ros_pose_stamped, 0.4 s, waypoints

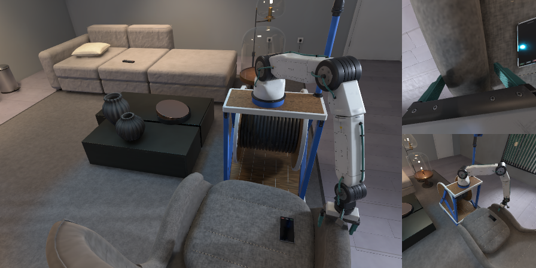R 755 300 533, 0 0 -100, -10 -100 0, 110. Camera 1518 -34 1491, -79 -24 -57, -25 97 -5
pose: {position: {x: 0.7554, y: 0.2998, z: 0.5334}, orientation: {x: 0.999, y: -0.050, z: -0.002, w: 0.000}}
gripper: {position: 0.1100}

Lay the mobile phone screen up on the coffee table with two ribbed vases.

pose: {position: {x: 0.7567, y: 0.3010, z: 0.5787}, orientation: {x: 0.999, y: -0.050, z: -0.002, w: 0.000}}
